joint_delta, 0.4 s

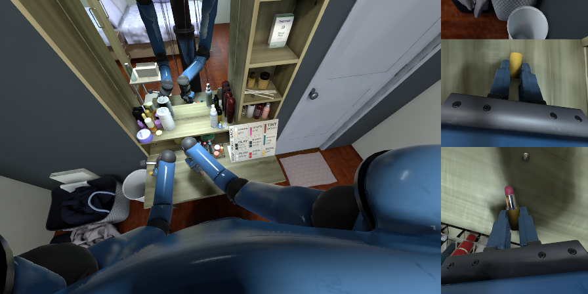R joints -33 25 65 1 -99 4, 476 47 15, -13 -7 -99, -49 87 0, 18. L joints -6 6 87 -35 -90 -95, 496 300 19, 11 57 -82, 98 -18 0, 19. Torso joints 666. Base. Camera 98 -13 828, 52 -10 -85, -19 -98 0

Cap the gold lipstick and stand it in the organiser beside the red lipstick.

R500499516500485500482 L497499517500486493481 B500500500
